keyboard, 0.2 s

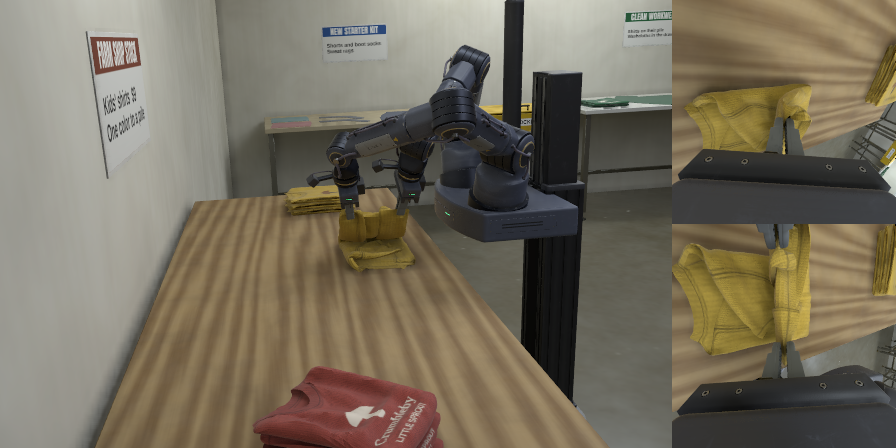R 153 457 1734, -16 86 48, -9 -50 86, 7. L 16 462 1727, 5 87 50, -9 -49 86, 3. Base. Camera 588, -1 27 96, 100 5 0

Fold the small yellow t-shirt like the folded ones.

R> d2 f17 s19 i2 L> d2 f16 s17 i2 x3
